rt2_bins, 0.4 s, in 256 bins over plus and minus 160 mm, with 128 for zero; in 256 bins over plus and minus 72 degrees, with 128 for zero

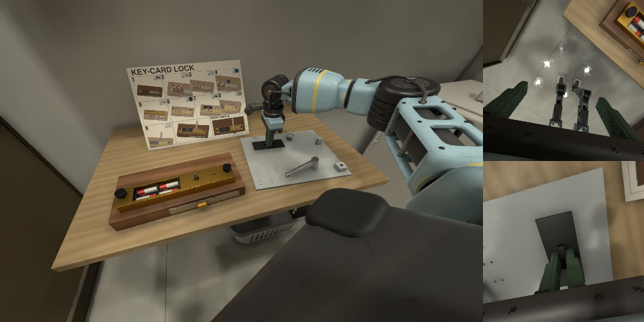R 551 -498 32, 0 0 -100, 86 -51 0, 11. L 404 154 283, 0 0 -100, 0 -100 0, 110. Base. Head -40 43. Camera 198 -54 450, 55 -47 -69, -65 -76 0

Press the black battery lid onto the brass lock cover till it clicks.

0 130 167 166 128 128 130 255 128 128 128 128 128 128 0 128 128 128 128 128
